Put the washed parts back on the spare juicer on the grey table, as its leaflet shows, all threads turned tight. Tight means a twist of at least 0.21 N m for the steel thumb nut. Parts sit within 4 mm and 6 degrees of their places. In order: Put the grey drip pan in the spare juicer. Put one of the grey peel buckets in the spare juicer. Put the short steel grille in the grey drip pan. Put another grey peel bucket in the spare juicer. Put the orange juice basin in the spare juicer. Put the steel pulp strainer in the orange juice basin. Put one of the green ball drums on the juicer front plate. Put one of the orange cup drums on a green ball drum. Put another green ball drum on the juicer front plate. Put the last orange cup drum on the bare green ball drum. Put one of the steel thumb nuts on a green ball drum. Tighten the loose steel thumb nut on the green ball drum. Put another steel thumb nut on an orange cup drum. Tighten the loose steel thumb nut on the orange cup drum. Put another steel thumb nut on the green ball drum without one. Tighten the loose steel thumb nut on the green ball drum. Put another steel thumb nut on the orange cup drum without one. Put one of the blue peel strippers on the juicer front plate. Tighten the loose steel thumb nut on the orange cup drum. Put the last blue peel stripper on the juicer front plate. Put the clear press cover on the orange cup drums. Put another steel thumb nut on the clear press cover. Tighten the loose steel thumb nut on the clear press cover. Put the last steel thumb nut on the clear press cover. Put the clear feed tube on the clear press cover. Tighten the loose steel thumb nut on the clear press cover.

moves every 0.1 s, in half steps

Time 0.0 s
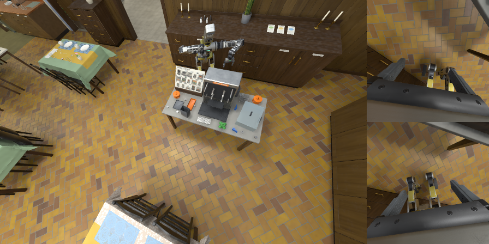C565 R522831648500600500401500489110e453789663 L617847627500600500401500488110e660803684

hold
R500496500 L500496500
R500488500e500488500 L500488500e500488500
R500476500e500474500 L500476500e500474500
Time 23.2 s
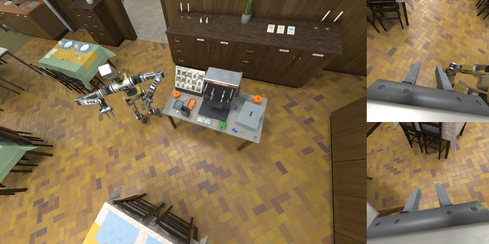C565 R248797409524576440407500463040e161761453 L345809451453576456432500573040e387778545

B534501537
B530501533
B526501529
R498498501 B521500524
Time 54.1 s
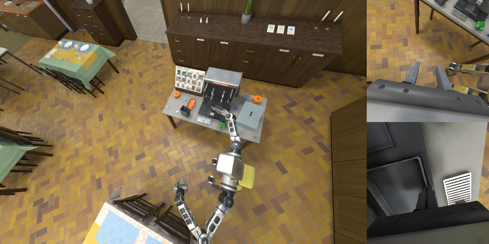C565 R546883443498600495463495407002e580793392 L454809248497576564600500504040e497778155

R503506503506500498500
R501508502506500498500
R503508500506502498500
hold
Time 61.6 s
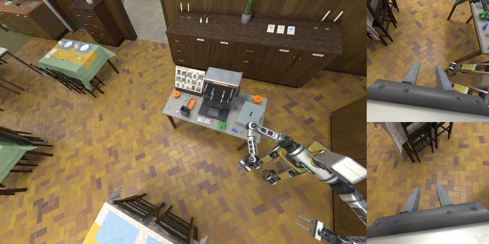C565 R592834267451577458435500576040e621778361 L682809182443576531548500588040e784778171

B428496563
B430496562
B431496560
B433496559
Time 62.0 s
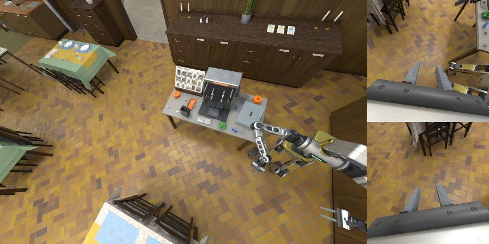C565 R621834263460577450422500562040e632778361 L725809197438576520530500595040e828778205

B434496558
B436497556
B439497553
B442497551
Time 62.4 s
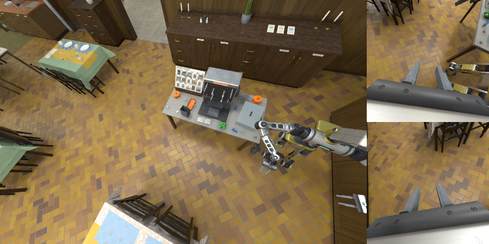C565 R648834265469577444412500548040e641778363 L762809217436576509514500599040e861778243

B444497549
R498500501 B447498546
B450498543
L499500498 B454499541
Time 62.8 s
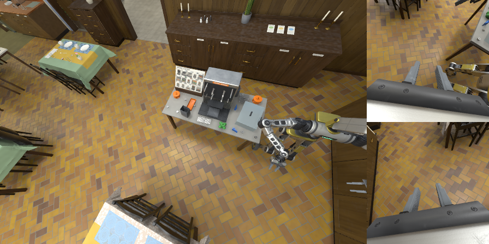C565 R669834270478577440406500535040e649779366 L789809239435576500499500600040e883778279

B457499538
L499500498 B460499535
B464499531
B468499528
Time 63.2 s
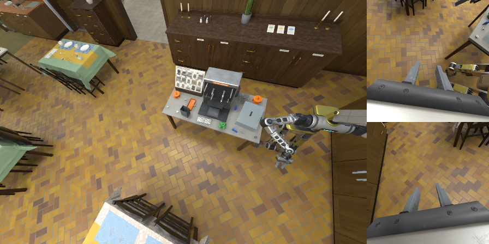C565 R685834275484577438403500524040e654778368 L807809258436576492488500599040e897778308

B472499525
R498502501 B476499521
B480500517
L497500500 B484500514
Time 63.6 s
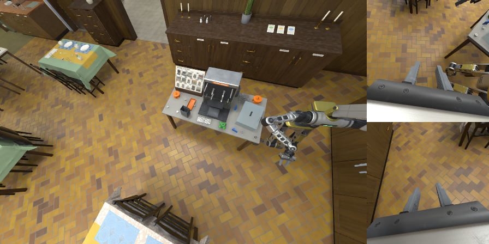C565 R694834280489577437402500518040e657779371 L817809270437576488482500598040e903778326

R499500498 L499502498 B489500510
B493500506
hold
B499500497
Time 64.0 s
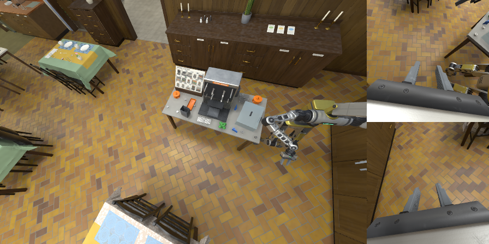C565 R697834281490577436401500516040e658779372 L820809274437576487480500598040e905778332

B499500490
B498500481
B497500472
R498500501 L497498500 B496500465
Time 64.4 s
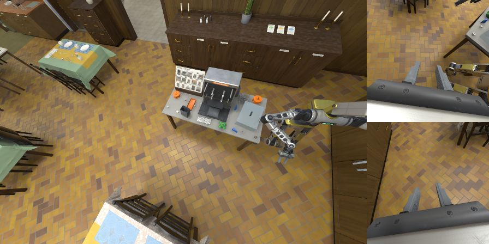C565 R691834287487577437402500521040e658779379 L814809273436576490485500599040e902778326

R498500501500502500500 B495500458
B494500451
L500500500 B494500444
R500500503 B493501438
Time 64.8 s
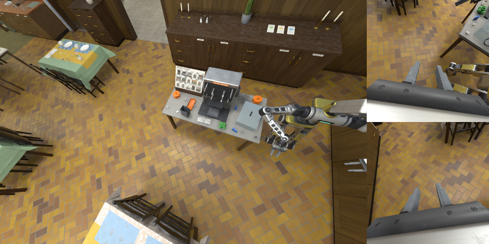C565 R677834305477577440407500536040e658779401 L797809273436576500500500600040e891778312

B493501433
B492501429
L498500501 B492500426
B492500423
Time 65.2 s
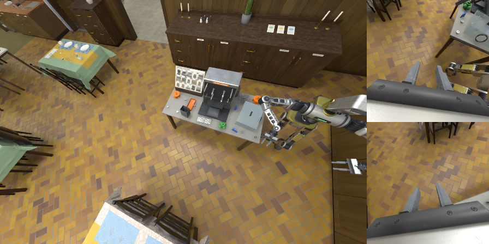C565 R663834334465577446417500555040e665779432 L772809277437576514521500598040e873778295

B492501420
B491501419
R500500500 B491501419
L500500500 B491500420
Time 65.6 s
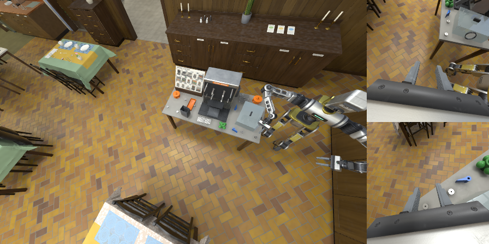C565 R654834370452577457433500574040e680779465 L746809288443576529545500589040e848778280

B492500421
B492501423
B492501426
B492501430
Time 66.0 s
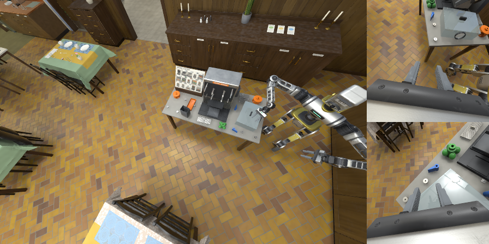C565 R654835406444577469452500588040e702779492 L724809305451576542565500576040e821778273

B493500434
B494500440
B494500446
L502500499 B495500452
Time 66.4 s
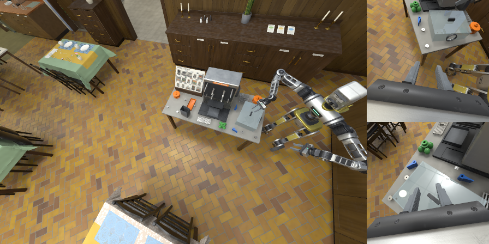C565 R660835434439577480470500595040e723779509 L709809321460577550578500563040e799778272

B496500459
R499500498 B496500467
B497500475
R500500497 L502500499 B498500483
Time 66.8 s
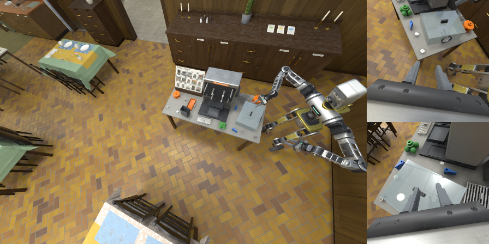C565 R666834449437577487480500598040e737779517 L703809332465577554584500554040e787778273

L500500497 B499500491
R499500498
hold
hold
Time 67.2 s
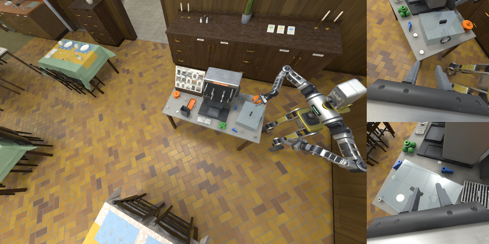C565 R667834451437577488482500598040e738779518 L702809333466576555585500553040e786778273

hold
R494502521500502500494
R487502546500506497500
R479504576500510497500
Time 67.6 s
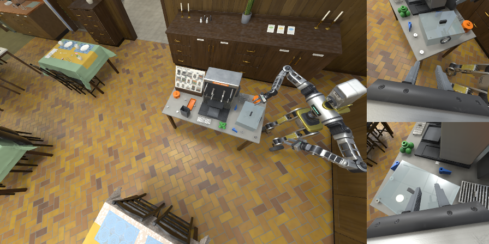C565 R665835456437577489484500599034e741780520 L702809333466576555585500553040e786778273

R470504600500514497500
R467506612499516496500
R467506615499516496500
R467506615502516496500
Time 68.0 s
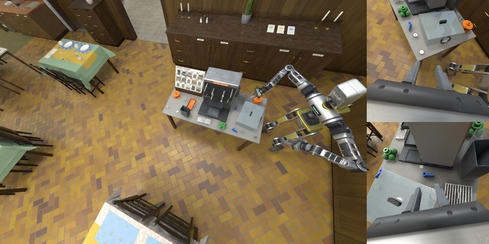C565 R658836479439579496495501600034e749783524 L702809333466576555585500553040e786778273

R466506614502516496500
R466506614500516497500
R466506617500516497500
R467504615500516497500e493494495
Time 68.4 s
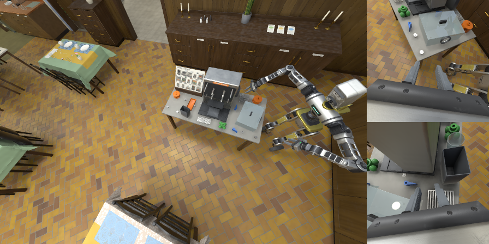C565 R651837505441581503507501600034e751784525 L702809333466576555585500553040e786778273

R466504614500516497500e484488490
R466506614502516499500
R465510607502514499500
R467520584502512499500
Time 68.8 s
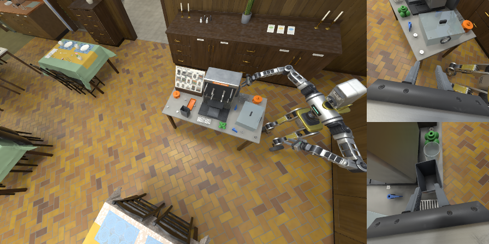C565 R643839529443582510518501598034e746783522 L702809333466576555585500553040e786778273

R469530559502508499500
R474532531
R482528510
R490516501
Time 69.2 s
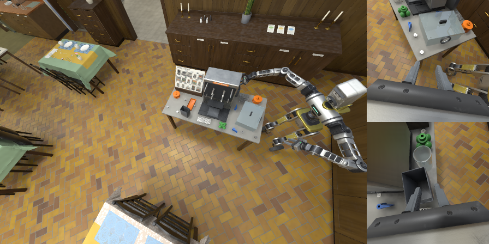C565 R637845538444582512521500598034e737784518 L702809333466576555585500553040e786778273

hold
hold
hold
R500506503500498500500
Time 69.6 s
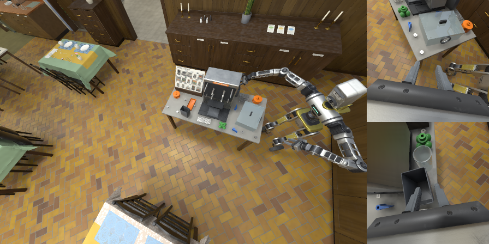C565 R637846538444582512521500598034e737784517 L702809333466576555585500553040e786778273

R497512503500496500500
R493520504500494500500
R487528503500492500500
R484534503
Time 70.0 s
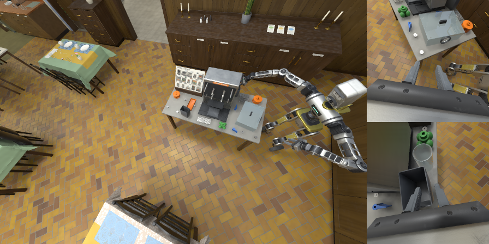C565 R635850538443582510517500599034e734787516 L702809333466576555585500553040e786778273

R481534503
R483528502
R487522503
R491516502
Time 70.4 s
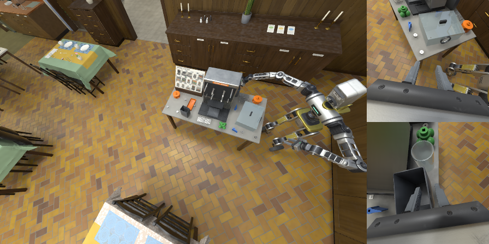C565 R632856539443582509516500599034e728791511 L702809333466576555585500553040e786778273

R493512501
hold
hold
hold
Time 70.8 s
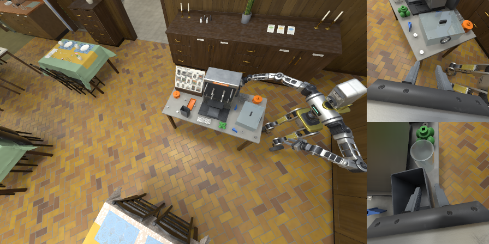C565 R631858539443582509516500599034e727793509 L702809333466576555585500553040e786778273

R501500502500500500466
hold
R500500500
hold
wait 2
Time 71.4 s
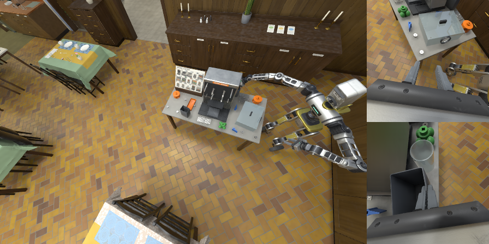C565 R631858539443582509516500599003e727793509 L702809333466576555585500553040e786778273

R500490500
R500474500
R503448500e513468515
R507426499e521456521
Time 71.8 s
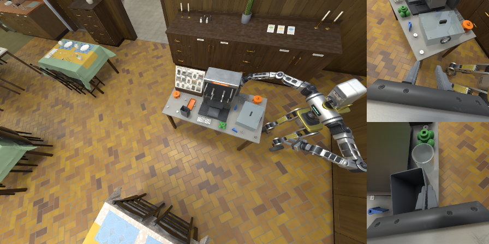C565 R631852539444582510516500599003e728789511 L702809333466576555585500553040e786778273

R523412499e543450532
R541410499500498500500
R564414498
R578414496
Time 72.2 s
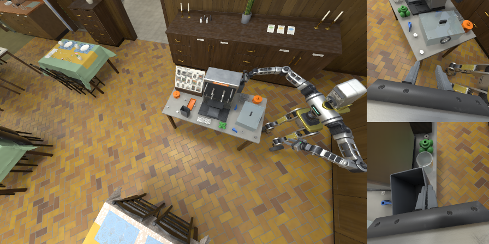C565 R640833539444582510516499599003e741781520 L702809333466576555585500553040e786778273

R585416498497498500500
R585418498497496500500
R584418496500496500500
R582418498
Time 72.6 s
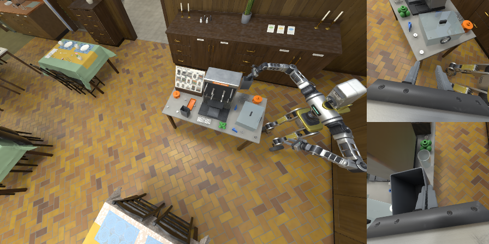C565 R658815538443582508513500599003e760786527 L702809333466576555585500553040e786778273

R582418498499498498500
R579422490499496498500
R559436470500490497500
R534454444500482497500
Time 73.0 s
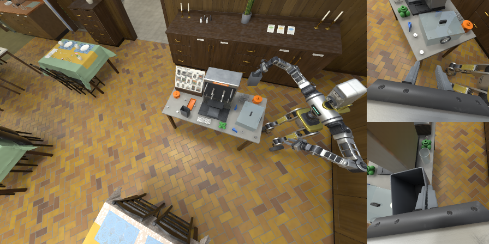C565 R675799535444583506510499600003e767790529 L702809333466576555585500553040e786778273

R505478414499474496500
R483494391500468494500
R474500380502466496500
R472502379500466497500
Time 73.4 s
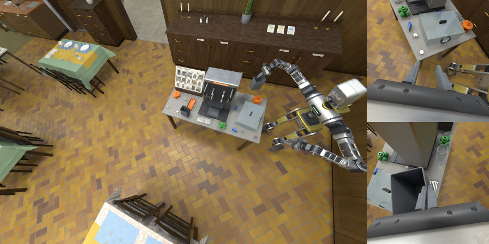C565 R673796513447584495488499599003e763786528 L702809333466576555585500553040e786778273

R474502380497464497500
R474502380497464497500
R474502380497464500500e459464483
R474502380498466501500
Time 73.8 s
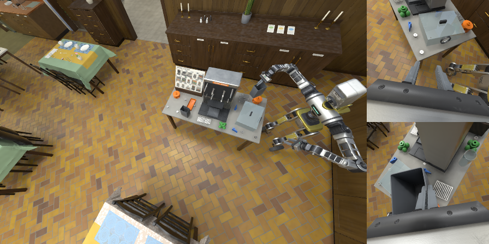C565 R667797487452585480462500592003e753779525 L702809333466576555585500553040e786778273

R475500382498466504500
R476504380497464503500
R476500383495466504500
R477500390497468505500
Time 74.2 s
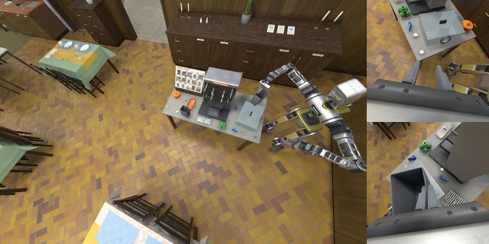C565 R661798461457584466439500579003e742772519 L702809333466577555585500553040e786778273

R481500413498474504500e456476467
R486498444497484503500e472482477
R492496472497492503500
hold
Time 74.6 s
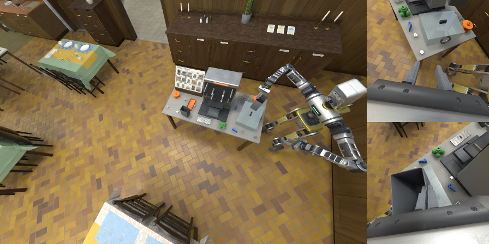C565 R658798447460582460429500570003e735769514 L702809333466576555585500553040e786778273

hold
hold
B500500499
B500500495
B499500488
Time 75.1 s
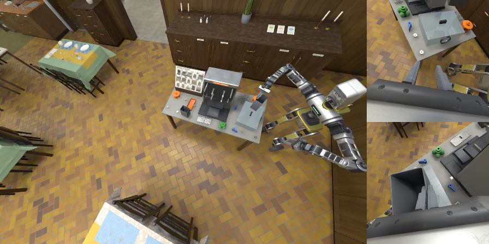C565 R659798448460582460429500570003e736769514 L702809333466576555585500552040e785778273

B499500482
B499500476
R501500502 B499500470
L498500501 B498500464
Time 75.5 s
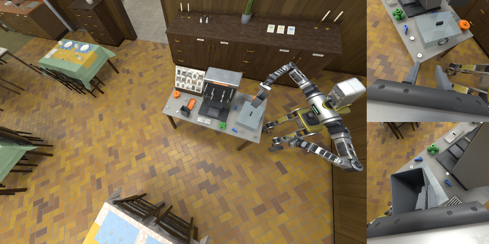C565 R663798458457582463434500575003e744769519 L698809341470576557589500546040e776778274

B498500459
B498500453
B497500448
B497500444
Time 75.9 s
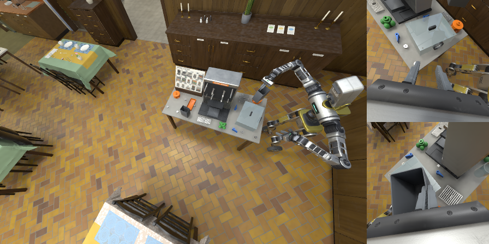C565 R673798477452582469446500584003e762769526 L691809356479576561594500533040e759778279

R501498502 B497500440
R501498502 B497500435
L501500502 B496501431
B496501428
